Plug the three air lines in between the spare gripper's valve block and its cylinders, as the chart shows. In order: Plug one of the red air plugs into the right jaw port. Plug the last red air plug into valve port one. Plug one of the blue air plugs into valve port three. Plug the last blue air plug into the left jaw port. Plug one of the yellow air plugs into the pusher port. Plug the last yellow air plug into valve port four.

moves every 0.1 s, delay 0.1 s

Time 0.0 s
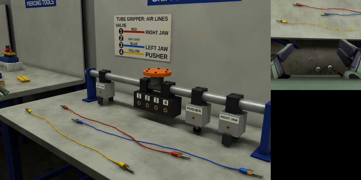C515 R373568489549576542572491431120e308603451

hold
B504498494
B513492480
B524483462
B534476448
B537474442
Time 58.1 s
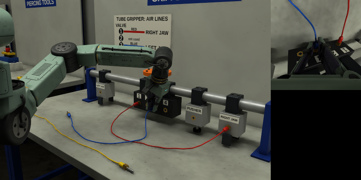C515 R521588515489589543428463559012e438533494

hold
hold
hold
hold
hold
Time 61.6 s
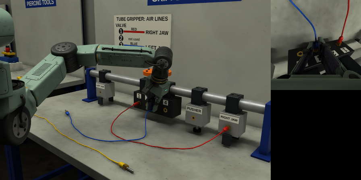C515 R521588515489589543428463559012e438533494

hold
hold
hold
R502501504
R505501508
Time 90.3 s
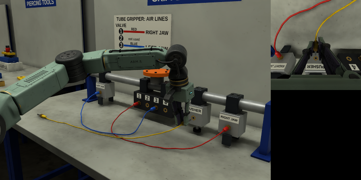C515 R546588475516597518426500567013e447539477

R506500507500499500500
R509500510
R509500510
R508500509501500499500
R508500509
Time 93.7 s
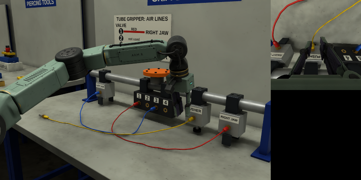C515 R545580481517597519422501563026e448536475

R446490521503483485500e428503532
R448491522505484480500
R450492522507485477500
R453492520508486477500
R455494519509487478500e428508504
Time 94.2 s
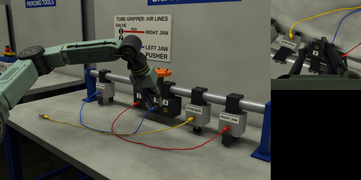C515 R519575491540585535412525541030e411536489

R453495519509487478500e429510498
R449496521509486479500
R444498523507484481500
R441501524504483487500e440521487
R441503524500483492500e449512482
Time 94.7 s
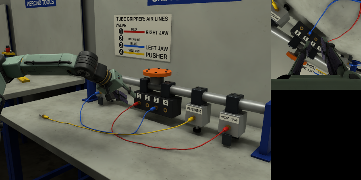C515 R492573501555560558418552524030e374544488

R441506524498483496500e453510480
R441508524496482497500e457510479
R440511525495482499500e462510478
R440512524493481501500e466508479
R442514522488481504500e477501482
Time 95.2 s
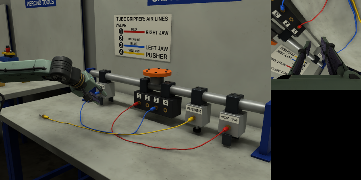C515 R462577514539560570419558496030e350550477

R446514521483481508500e486490487
R449513519479482510500e494486492
R453513517478483511500e500486497
R457513515478484510500e504481498
R458513514478484510500e507480500
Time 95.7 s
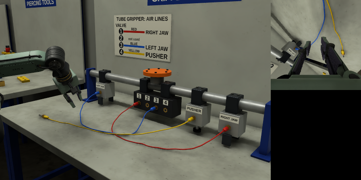C515 R435584523509583555420539455030e342548471

R456513515478483510500e509485503
R455514515479483509500e509493505
R453515517483482508500
R452515517487482507500
R461512513492486505500
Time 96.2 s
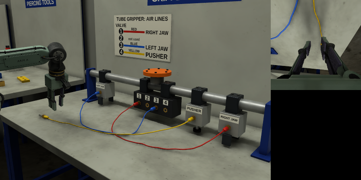C515 R412591532484596521435506424030e345543472

R474508509497491503500
R487504505500495501500
R495502502
hold
hold
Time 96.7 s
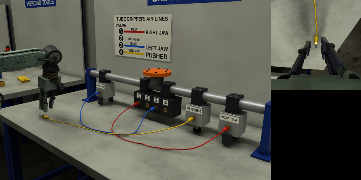C515 R402594535479597514445500417030e344545471

hold
hold
R500507501e500500500
R499515502500500500495e499503500
R497520502500499501500
R497520502
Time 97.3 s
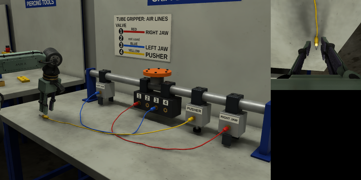C515 R402598535479597514445500417029e344545471

R498518501
R498516501
R498509501
hold
R500501500
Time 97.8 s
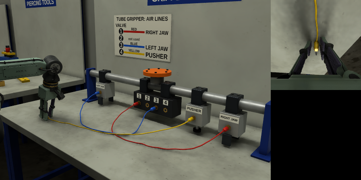C515 R401605536478597514446500416025e343549472

R500501500500500499475
hold
R500501500500500500500
hold
hold
hold
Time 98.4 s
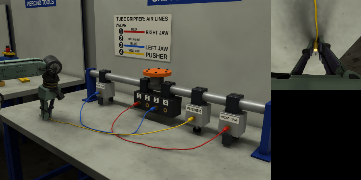C515 R401605536478597514446500416014e343549472

hold
hold
R501497500
R502491500
R504482499
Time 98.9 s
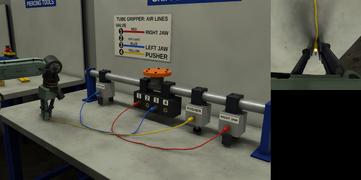C515 R401604536478597514445500416013e343549472

R505475498e505485500
R504475498
R504479499
R502487499
hold
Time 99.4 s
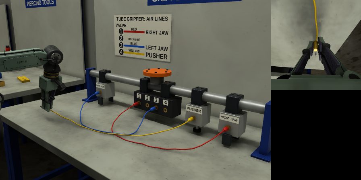C515 R403594535478597514445500416013e345544472

hold
hold
hold
R506495498499505500500
R514489495498510499500
R527482490497518498500
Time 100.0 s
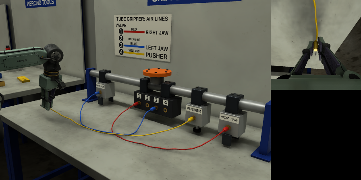C515 R404592535479597514444500417013e345543472

R536479485496523498500e512491506
R546480481496526498500e518491510
R553484478497528498500e522494513
R558491476497527498500e526500517
R560495476498525498500e530500518
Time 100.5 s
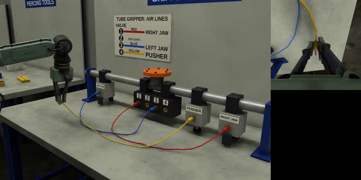C515 R423583527488598515416498446013e352540476

R561498476498524498500e533500518
R561499475499524498500e535500517
R560499475500523498500e537501516
R560499475500523498500e540501515
R562498475500524498500e543501514
